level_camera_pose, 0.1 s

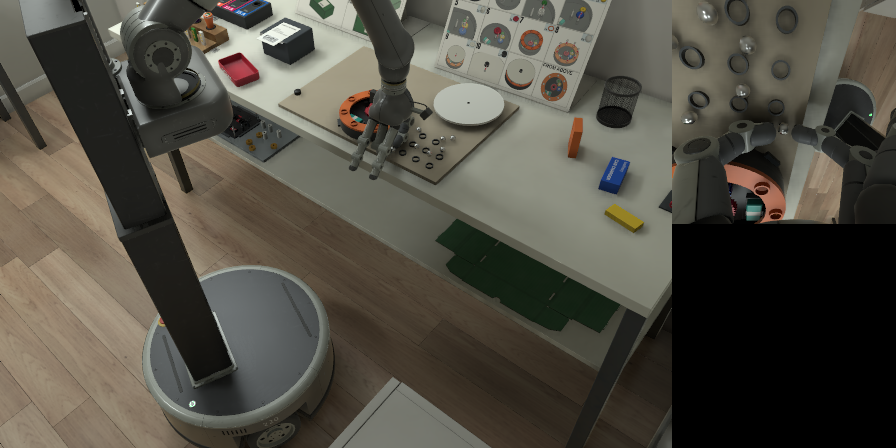R 54 988 1194, -4 100 -5, -61 -7 -79, 17, tips 0 -21 157, 30 124 157, 0 19 160, -30 125 157. Base. Camera 1847, -7 72 69, 100 9 0
R514747548496600495439493421017t500500500i500500500m500500500r500500500 B500500500

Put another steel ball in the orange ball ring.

R514747548496600495439493421011t500505500i500499500m500495500
